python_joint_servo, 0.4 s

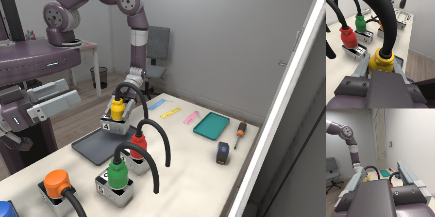R joints 12 21 81 57 -82 -100 14, 446 -50 311, 28 94 21, 95 -30 10, 94. L joints 31 45 47 89 -101 -63 -1, 381 151 127, 28 -85 -45, -95 -32 1, 59. Torso joints 785. Camera 850 -260 512, -47 73 -50, 82 57 7
right.servo_j([0.215, 0.366, 1.422, 1.000, -1.431, -1.743, 0.252])
right.gripper.move(0.094)
left.servo_j([0.533, 0.790, 0.819, 1.558, -1.771, -1.103, -0.016])
left.gripper.move(0.059)
torso.move(0.785)

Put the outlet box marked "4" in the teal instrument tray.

right.servo_j([0.215, 0.365, 1.423, 1.001, -1.432, -1.744, 0.251])
left.servo_j([0.549, 0.913, 0.829, 1.463, -1.757, -1.110, -0.067])
left.gripper.move(0.049)
